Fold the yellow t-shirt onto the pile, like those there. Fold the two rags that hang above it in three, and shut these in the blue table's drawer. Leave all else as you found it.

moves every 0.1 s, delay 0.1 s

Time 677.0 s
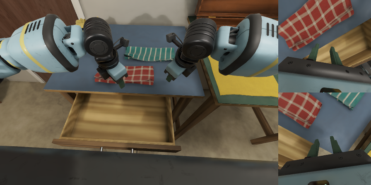C557 R538596336497595530579484560037e608545285 L481599330510599514572503430037e403550297 E503557

R505502523501511504500 L502501532504488497500e506498503
R505502523502511504500 L502501532504488497500
R505503524502511504500 L502501531503488497500
R505502525502511505500 L502501532503488497503
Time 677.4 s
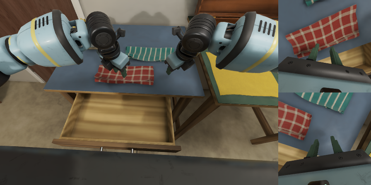C557 R540597347496594533589488545040e606546286 L482599344511597520583502445037e407550298 E503557

R506503525502511505500e495501503 L502502532504489497500
R506503526502512504500 L502502532504488497500
R505502527502512504500 L503502532504488497500
R505503528502511505500 L503502533504488497500
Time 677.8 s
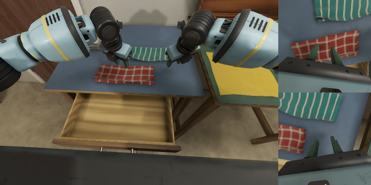C557 R543598359495593536596494528040e603548287 L484600359511596527592500461040e412551300 E503557

R505503528502511505500 L503503533504488497500e517499505
R505503529501511504500 L503503532504488497500e518498505
R505503530501511504500 L504503532504488497500
R505504530502511504503 L504504532503488497500
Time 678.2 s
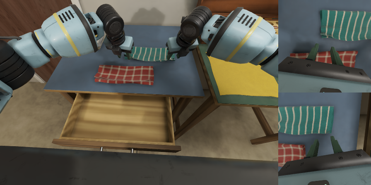C557 R545600370495593538599499513040e597549290 L485601372510594534597498476040e421552302 E503557

R505503527502511504500 L504503530503490497500
R504502524502509504500 L504503525503491497500
R503501519502506503500 L502502519503493498500
R502501512501505501503 L502501513502495499500
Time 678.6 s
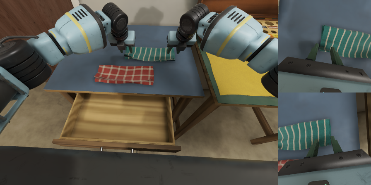C557 R547601381496591540600505499042e590551293 L486603383509592538599494491040e431552303 E503557

R501500506501503500503 L501500507
R500500502
hold
hold
hold
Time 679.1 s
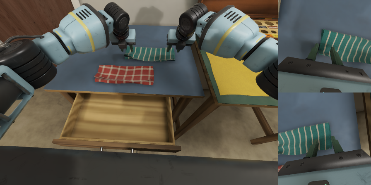C557 R547601382496591541600505497043e588551293 L487603385508592539600494492040e432552304 E503557

hold
R500504503 L501504503
R500508505500499501500 L502507506501500499500
R499510506 L503508507
R500510506500500501500 L503508507
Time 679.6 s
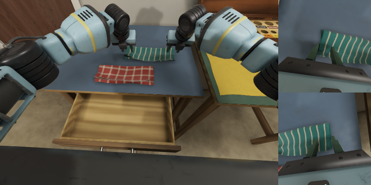C557 R547604384495591541600506498043e586552294 L487605386509591540599494492040e435553304 E503557

R500510506500500501500 L503508507
R500509506 L503507506501500499500
R500505504 L501504504
L500502501
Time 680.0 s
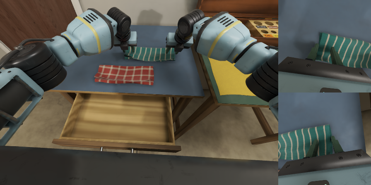C557 R547608386494591541600507498043e583554294 L488608389510591540599493492040e439554303 E503557

R500500500
hold
hold
R500502500 L500501501
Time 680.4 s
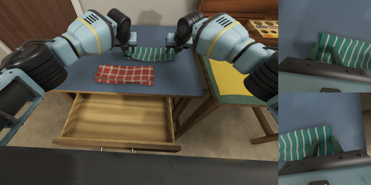C557 R547608386494591541600507498043e583554294 L488608389510591541599493492040e439554303 E503557

R500503501 L500502501
R500503502 L501503501
R499503502500499501500 L500503501
R500503501 L500503501
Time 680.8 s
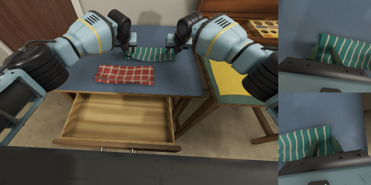C557 R547610387493591541600508499043e582555294 L489609390510591541599493492040e440555303 E503557

R500503501500500500500 L500503501
R500502501 L500503501
R499503501 L500503502
R499503502 L500503501500500500503
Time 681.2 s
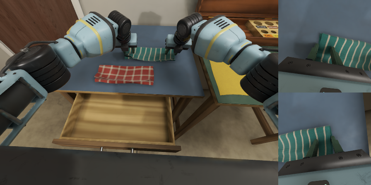C557 R547610387494591541600507499043e581555295 L489610390510591541599493492039e441555303 E503557

R500503502 L500503501500500500503
R500504501 L500503501
R500504501
L500504501
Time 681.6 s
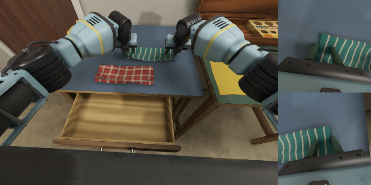C557 R547610388494591541600507499043e580555295 L489610390510591541599493492042e441555304 E503557

hold
hold
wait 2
R500504501499500500494 L500504501499500500494
R499504501 L501504501
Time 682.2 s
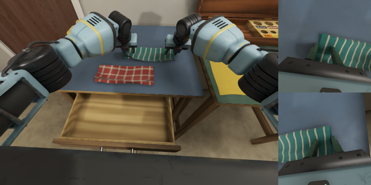C557 R547611388494591541600507499040e580555295 L489610391510591541599493492042e442555304 E503557

R498504501500500501491 L502504501500500499489
R497504500 L502504500
R497504500500500500495 L503504500499500500483
R498505500 L503504500499500500500
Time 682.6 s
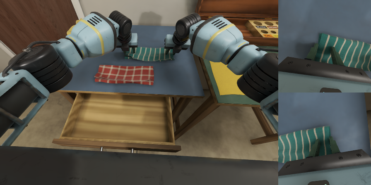C557 R546611388494591541600507499026e579555295 L489610391509591541599493492029e443555303 E503557

R498505500499500501495 L504503500500500499491
R497504500 L503504500
R496504500499500500494 L503504500500500500495
R497505500 L503504500
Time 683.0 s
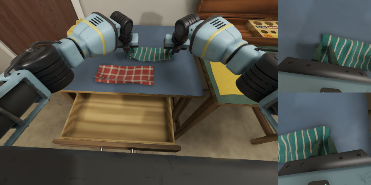C557 R545611388494591541600507498016e578555295 L491610391510591541599493492016e444555303 E503557

R497504500500500500494 L504504500499500500495
R497505500 L504504500
R497505500499500501496 L504504500499500499496
R497505500 L503504500
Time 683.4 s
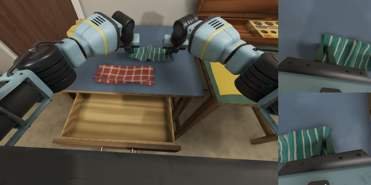C557 R544611388494591541600508498011e578555295 L492610391510591541599493492006e445555303 E503557

R497505500499500500494 L503504500500500500495
R497505500 L503504500
R497505500500500500495 L503504500
R498505500500500500495
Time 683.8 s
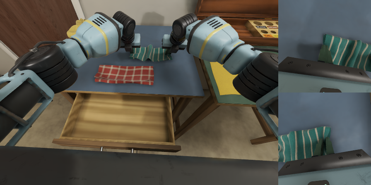C557 R543611388494591541600507498010e577555296 L493610391509591541599493492000e446555303 E503557

R500505499499500500495
hold
R500505500
hold
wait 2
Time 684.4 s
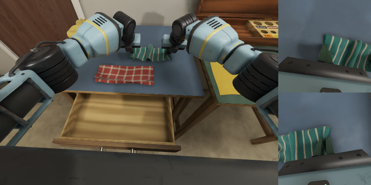C557 R542611388494591541600507498010e577555296 L493610391509591541599493492000e446555303 E503557

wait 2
L500504500
L498504500
L495503500
L493503500
L493503501
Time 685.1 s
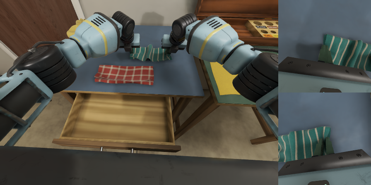C557 R542611388494591541600508498010e577555296 L491610390510591541599493492000e444555303 E503557

L494503501
L494503500
L494503500
L493503501
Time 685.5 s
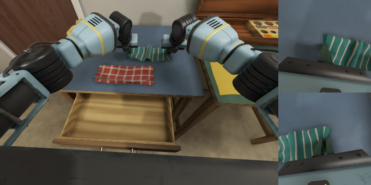C557 R542611388494591541600508498010e577555296 L489610390510591541599493492000e442556303 E503557

L493503501
L494503500
L494503500
L493503501
